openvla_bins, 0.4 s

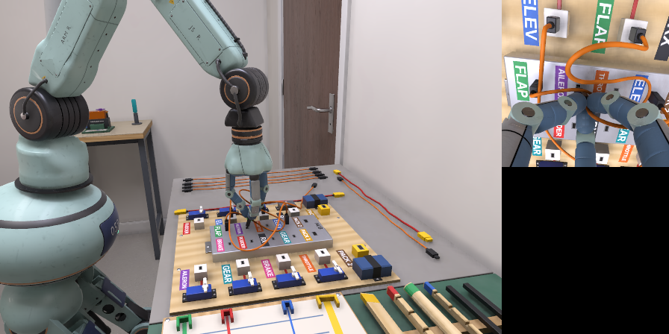R -1 92 689, 4 95 31, 97 4 -24, 1, tips 0 -8 146, 8 6 147, -7 4 147. Base. Camera 367, -4 -95 -31

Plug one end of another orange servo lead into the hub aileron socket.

128 125 126 128 128 128 0 128 127 129 128 128 128 128 128 128 128 128 128
